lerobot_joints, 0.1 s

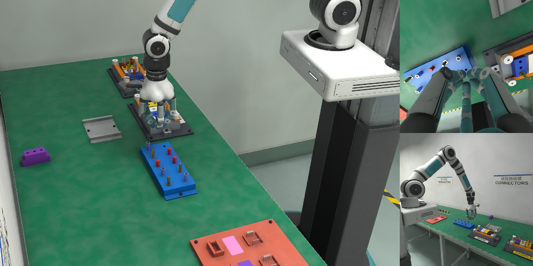R joints 4 41 108 0 31 157, 565 -34 110, 0 0 -100, -94 -34 0, 14, tips 0 -14 146, 15 -5 146, 9 12 146, -8 12 146, -15 -5 146. Torso joints 783. Base. Camera 797 1233 884, -23 -81 -53, -97 26 3
{"j1.pos": 3.8, "j2.pos": 41.4, "j3.pos": 107.5, "j4.pos": -0.4, "j5.pos": 30.9, "j6.pos": 156.7, "grip.pos": 9, "thumb_x.pos": 0.0, "thumb_y.pos": -14.5, "thumb_z.pos": 146.2, "index_x.pos": 14.7, "index_y.pos": -4.7, "index_z.pos": 146.3, "middle_x.pos": 8.8, "middle_y.pos": 12.0, "middle_z.pos": 146.3, "ring_x.pos": -8.4, "ring_y.pos": 12.5, "ring_z.pos": 146.4, "little_x.pos": -14.6, "little_y.pos": -4.6, "little_z.pos": 146.4, "t1.pos": 783.4, "forward.pos": 0.0, "left.pos": 0.0, "turn_left.pos": 0.0}

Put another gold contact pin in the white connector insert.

{"j1.pos": -0.5, "j2.pos": 43.9, "j3.pos": 104.2, "j4.pos": 0.2, "j5.pos": 31.6, "j6.pos": 160.5, "grip.pos": 9, "thumb_x.pos": 0.0, "thumb_y.pos": -14.7, "thumb_z.pos": 146.3, "index_x.pos": 14.8, "index_y.pos": -4.8, "index_z.pos": 146.3, "middle_x.pos": 8.0, "middle_y.pos": 12.4, "middle_z.pos": 145.6, "ring_x.pos": -8.6, "ring_y.pos": 12.7, "ring_z.pos": 145.9, "little_x.pos": -14.9, "little_y.pos": -4.2, "little_z.pos": 146.3, "t1.pos": 783.4, "forward.pos": 0.0, "left.pos": 0.0, "turn_left.pos": 0.0}
